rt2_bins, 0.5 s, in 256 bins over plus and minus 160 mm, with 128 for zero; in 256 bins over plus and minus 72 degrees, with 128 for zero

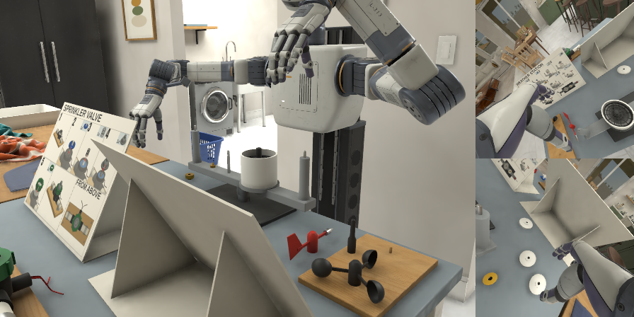R 549 -233 132, 1 0 -100, 93 37 0, 78, tips 15 0 125, 24 93 126, 6 94 125, -10 40 66, -21 39 60. L 502 291 347, 0 0 -100, -100 0 0, 96, tips 15 12 123, 21 -106 124, 4 -106 125, -13 -107 122, -28 -104 102. Camera 1124 820 417, -63 -72 -29, -74 67 -3

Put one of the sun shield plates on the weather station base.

0 130 115 67 128 129 126 49 128 128 128 128 128 128 128 128 128 128 128 128 128 128 128 128 128 128 128 128 128 0 128 128 128 128 128 128 128 128 128 128 128 128 128 128 128
